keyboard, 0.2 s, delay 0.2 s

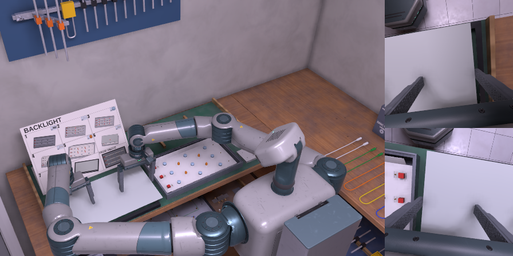R -207 1329 1223, -7 100 -4, -85 -8 -52, 128. L -434 1328 1083, 7 100 4, -85 8 -52, 128. Base. Camera 1393, 1 64 77, 100 -2 0

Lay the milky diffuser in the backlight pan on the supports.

-
